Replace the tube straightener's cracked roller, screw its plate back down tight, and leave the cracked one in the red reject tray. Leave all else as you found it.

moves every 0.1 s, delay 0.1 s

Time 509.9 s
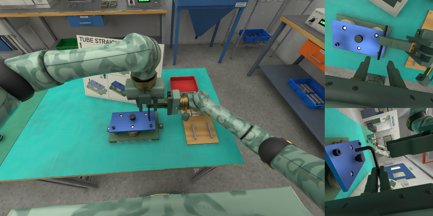C554 R484604331400500494500400500007e585597279 L488596319500600500600500506040e418547302 E496554

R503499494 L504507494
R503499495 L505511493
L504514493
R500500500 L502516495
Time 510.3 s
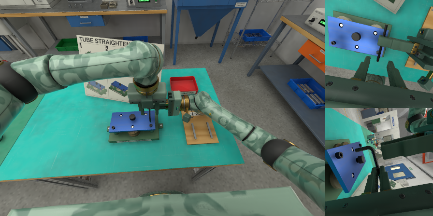C554 R485604330400500494500400500007e587597278 L489601316499600500600501506040e419550302 E496554

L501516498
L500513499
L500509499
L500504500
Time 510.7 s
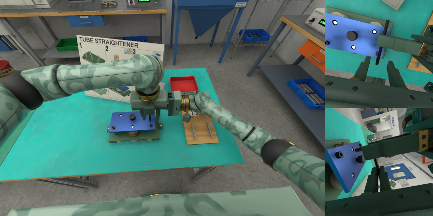C554 R485604330400500494500400500007e587597278 L490607316500600500600500506040e419554301 E496554

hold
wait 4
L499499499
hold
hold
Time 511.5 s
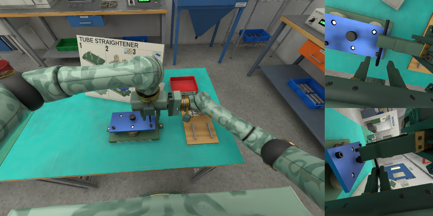C554 R485604330400500494500400500007e587597278 L489607316500600500600500506040e419554301 E496554

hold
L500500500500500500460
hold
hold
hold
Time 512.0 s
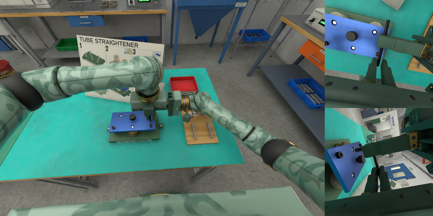C554 R485604330400500494500400500007e587597278 L489607316500600500600500506005e419555301 E496554

hold
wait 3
R499499499500500500520
hold
hold
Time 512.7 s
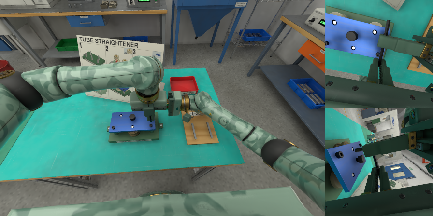C554 R485604330400500494500400500026e587597278 L489607316500600500600500506005e419555301 E496554

R500500500
R503500500
R507500500
R514500500500500499500
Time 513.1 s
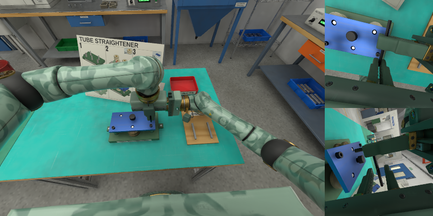C554 R486604330400500494500400500027e588597277 L489607316500600500600500506005e419555301 E496554

R522500501500500498500
R532499502501500494500
R540499503501500489500
R544500502501499486500
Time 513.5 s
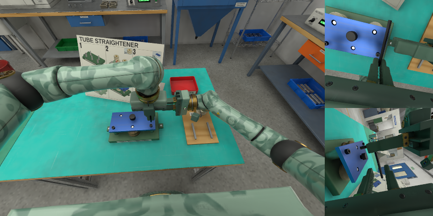C554 R497604331400507495493400499027e598592276 L489607316500600500600500506005e419555301 E496554

R547501502501499484500
R548500503501500483500
R546500503501500484500
R538500502501499487500 L500499499
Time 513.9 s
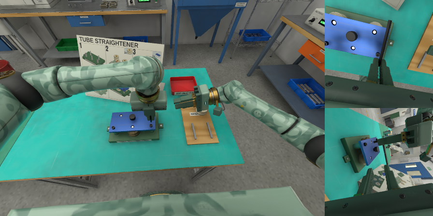C554 R518604332405531495469405498027e613580275 L489607316500600500600500506005e419555301 E496554

R527500502500499490500
R515500501500500494500
R506500500
hold
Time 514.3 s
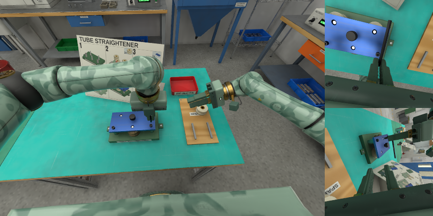C554 R528604333409542495458409498027e617575274 L489607316500600500600500506005e419554301 E496554

hold
hold
L499505500
L499510500
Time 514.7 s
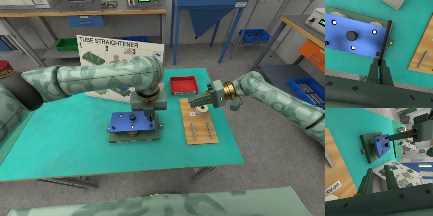C554 R528604333409542495458409498027e617575275 L489608316500600500600500506005e419555301 E496554

L498511500
L498511500
L499510499e499511496
L500507499
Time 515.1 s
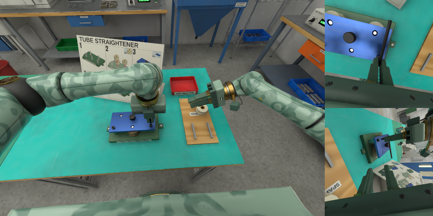C554 R528604333409542495458409498027e617575275 L489613316500600500600500506005e419559300 E496554

L500505500
L500505500
L500505499
L500505499
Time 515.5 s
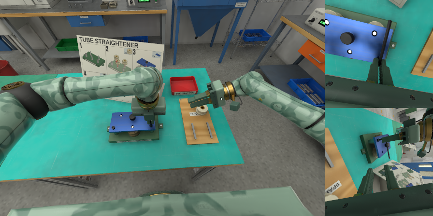C554 R528604333409542495458409498027e617575275 L489615316499600500600501506005e419561299 E496554

hold
hold
L500500499500500500540
L500500499500500499540
L500500499500500499540
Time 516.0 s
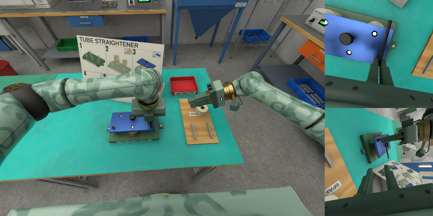C554 R528604333409542495458409498027e617575275 L489616316500600500600500506005e419562299 E496554

L500500499500500500540
L500500499500500500540
L500500500500500500540
L500499500500500500525
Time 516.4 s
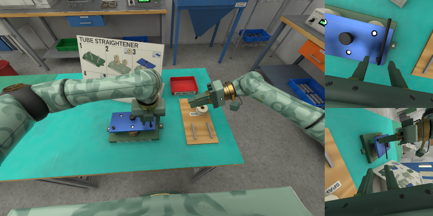C554 R528604333409542495458409498027e617575275 L489616316500600500600500506053e418562299 E496554

hold
R500499499501499500500 L498499502500500501500
R500500499502498499500 L490498512499501504500
R500500500504496499500 L481495522499501506500
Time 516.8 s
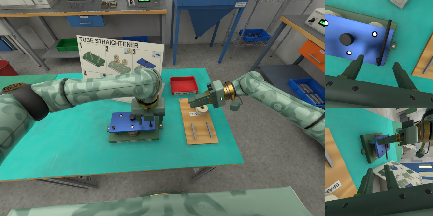C554 R528604333410543494458410496027e616575275 L487616318498600500600503506070e419561299 E496554

R501500500508492498500 L470495518500502508500
R501500500511489497500 L462496506500502508500
R501500499512488497500 L464497487e473497491
R501500500513487497500 L471499473500501502500
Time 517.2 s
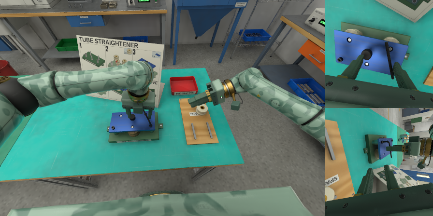C554 R528604333413547488456413476027e614575277 L473614321488599500599512503070e411557298 E496554

R501500500513487497500 L490500464500502501500
R501500500513487497500 L509499463500502500500
R503501501513487497500 L525499472500502500500
R502501501513487497500 L536499485
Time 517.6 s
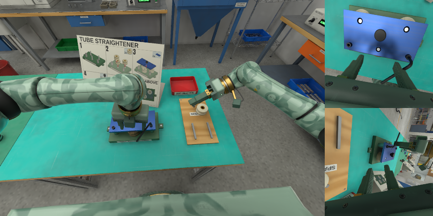C554 R529605333418554481460422451027e612574281 L475614307488599501599512501070e410556298 E496554

R502500501513487497500 L538500504499502500500e538503513
R502501500513487496500 L533499520499502500500e534505509
R502501501513487496500 L518499532500502500500e521504504
R501500501513487497500 L501499538e507503501
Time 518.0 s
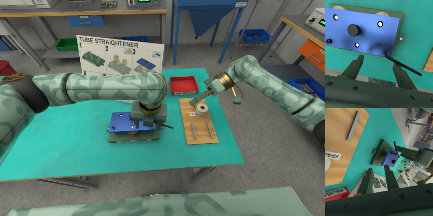C554 R530605333425562477468436430027e609574284 L488614314487599500599513498070e423557302 E496554

R501500501514487497500 L482500534500502499500
R502500501514487497500 L468500524
R502500501513487497500 L461499506501502500500
R501500501513487496500 L463499487
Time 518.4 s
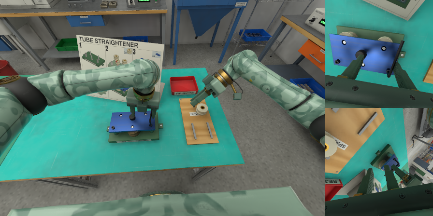C554 R531605334433570477481453414027e608573286 L477614323488599500599512495070e415557299 E496554

R501500501513487496500 L475499472500501500500
R502500502513487497500 L490500464500502500500e482502491
R503501502513487497500 L510500464
R503500502513487497500 L526499471499501500500
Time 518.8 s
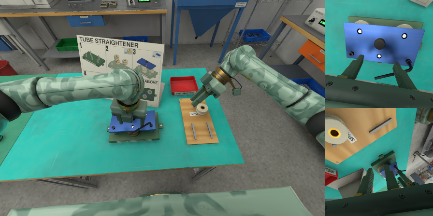C554 R532606335441578479497472404027e607572288 L472614310488599502599512493070e408558296 E496554

R502500502513487497500 L536499487499502500500
R502500503513488497500 L538499504
R502500503513488497500 L531500521500502500500e533503509
R502500502513487497500 L518500534500502500500e523506504
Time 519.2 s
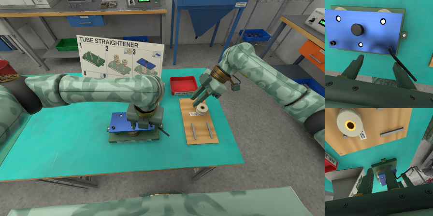C554 R533606336448584485515491402027e606572289 L486614311488599501599512490070e421557301 E496554

R501500502513487497500 L499500538500502500500e506505500
R501500503513487497500 L481499534e490503497
R501500503513487496500 L467499521501501499500e475503493
R501500502513487496500 L461499505501502500500e466502489
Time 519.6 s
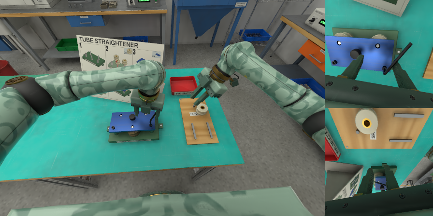C554 R533606337455589492535509407027e605573289 L480613324488599501599512488070e419558300 E496554

R501500501512486497500 L465499486500502500500
R502500501511485498500 L475499471500502500500
R502500501510484497500 L492500463
R502500501509484497500 L510500463500501501500
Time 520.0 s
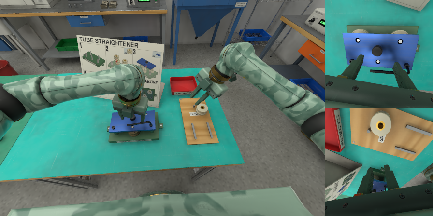C554 R534607338460592498555522420027e605574289 L470613315488599502598512485070e407558296 E496554

R501501501508484497500 L527499474500502500500
R502501501508484497500 L537499487499502500500e533502513
R502500502509484497500 L537499506499502500500e537503512
R502501501509484497500 L531499522e533503509
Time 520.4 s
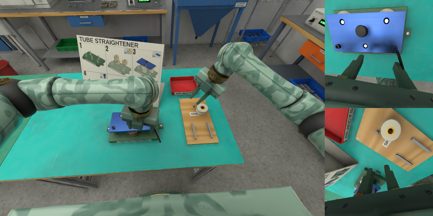C554 R535607339465594501574529439027e604575289 L484613309488599502598512483070e419558300 E496554

R501501501508484497500 L516499534500502500500e521503504
R501501501508483497500 L499500538
R501500501508483497500 L480500533501502499500
R500500501508484497500 L466500522
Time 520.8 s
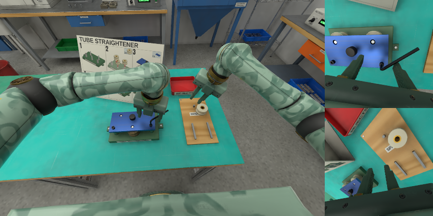C554 R535608340468595504588531464027e603576289 L485613323488599502597512480070e422559301 E496554

R500500501509484497500 L461499504500502500500
R501500501509484497500 L464499486
R502500501509483497500 L477499471501502500500e471502488
R501500501508483497500 L492499462e483502492
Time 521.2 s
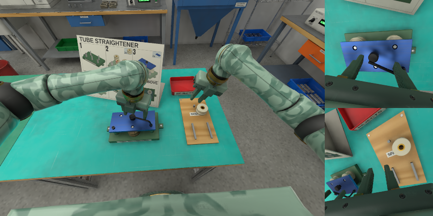C554 R536608340471595510595530491027e603577288 L471613319489599503597512477070e408559296 E496554

R501501501508484497500 L512499464500501501500e503499502
R501501501508484498500 L527500472499502501500
R502501502509484498500 L537500489
R501500502509484497500 L539499506499502500500
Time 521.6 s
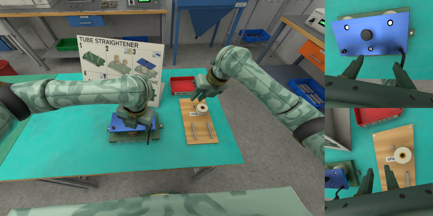C554 R536608341472595515595526518027e602579287 L480613309488599503596513475070e415559299 E496554

R501500501508484497500 L530499523
R501500501508484497500 L516499535500502499500e520505503
R500500501509483497500 L497499538e504507499
R500500501509483497500 L482500533500501500500e492505497
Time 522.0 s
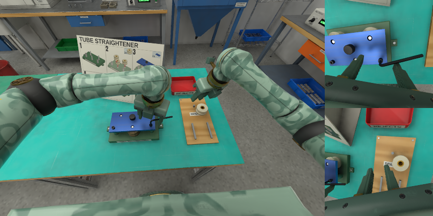C554 R536609342472594520588517544027e602581285 L487613321488599503595512473070e424560301 E496554

R500500502508484497500 L484500520501501500500
R500500502508484497500 L495500506
R501500501508484498500 L505501491498500497500
R501500500508485498500 L511502480494500495500
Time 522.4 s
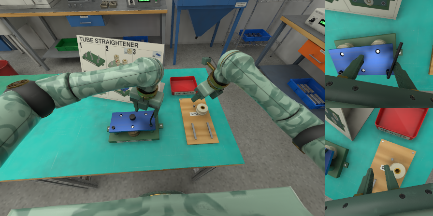C554 R537609343470592524575507566027e603583283 L484613325490599502595510472070e422561300 E496554

R500500500506489498500 L513503476493500494500
R499500500504493499500 L513504477493500494500
L508502486
hold
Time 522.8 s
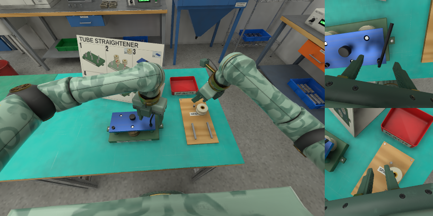C554 R537609343469591527566500575027e604583282 L489614316497600493596501471070e422563299 E496554

R500499500500500500500
hold
L500500499500500499460
L500500499500500499460
L499499500500499500460
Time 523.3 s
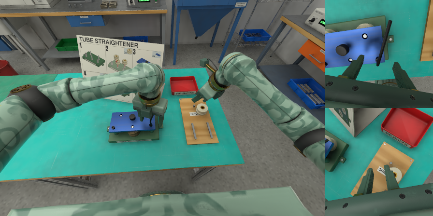C554 R537609343469591527566500575027e604583282 L489615316498600493596500471038e421563299 E496554

L500499500500499500462
L500500500500500500500
hold
hold
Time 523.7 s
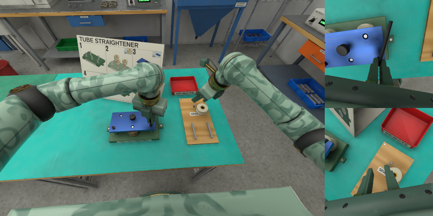C554 R537609343469591527566500575027e604583282 L489614316498600493596500472005e421563299 E496554

L500500499500496500500
L500500499501492500500
L500500499502487500500
L499499499503484499500e495501498
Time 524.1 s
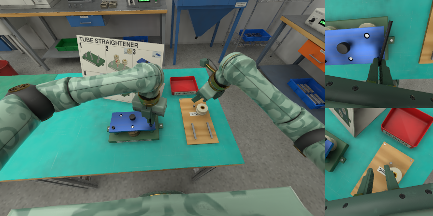C554 R537609343469591527566500575027e604583282 L489614316498600494599501483005e421562299 E496554

L499499499503483499500
L499499499503482500500
L499499499502482500500
L499499499502482500500
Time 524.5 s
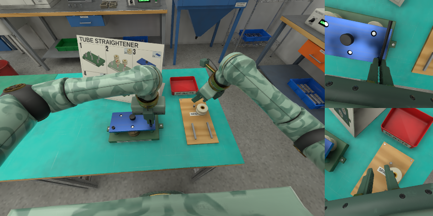C554 R537609343469591527566500575027e603583282 L489614316500600498600500510005e419562299 E496554

L499499499502482501500
L499499499501482501500
L499500499500483500500
L499500499500483500500e498500500
